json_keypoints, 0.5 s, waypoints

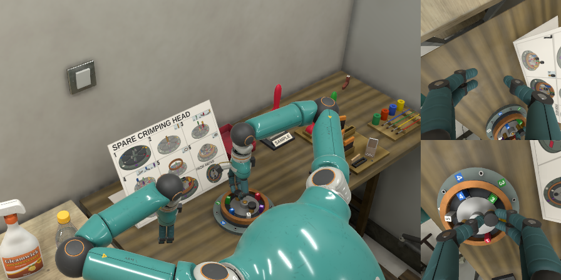R 385 -209 870, 0 -1 -100, 89 -46 1, 16, tips 0 -19 144, 12 15 146, -12 14 145. L 424 81 898, 27 -12 -95, 75 -59 29, 45, tips 0 31 145, 12 -31 146, -12 -31 146. Base. Camera -466 862 2172, 53 -58 -63, -73 -69 2
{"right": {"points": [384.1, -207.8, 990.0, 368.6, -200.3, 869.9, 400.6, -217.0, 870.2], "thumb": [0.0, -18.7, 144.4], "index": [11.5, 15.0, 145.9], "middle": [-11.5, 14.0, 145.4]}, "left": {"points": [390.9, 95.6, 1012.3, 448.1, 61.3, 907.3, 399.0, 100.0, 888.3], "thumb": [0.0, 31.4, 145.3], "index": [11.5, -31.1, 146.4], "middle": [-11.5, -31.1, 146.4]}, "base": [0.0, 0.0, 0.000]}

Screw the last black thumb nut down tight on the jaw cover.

{"right": {"points": [384.2, -206.9, 990.0, 383.4, -197.2, 869.9, 385.3, -218.4, 870.0], "thumb": [0.0, 9.6, 129.7], "index": [11.5, -7.2, 135.8], "middle": [-11.5, -7.8, 135.4]}, "left": {"points": [391.0, 95.7, 1012.2, 448.4, 61.2, 907.3, 398.9, 100.2, 888.1], "thumb": [0.0, 31.5, 145.3], "index": [11.5, -32.0, 146.1], "middle": [-11.5, -31.2, 146.4]}, "base": [0.1, 0.0, 0.000]}
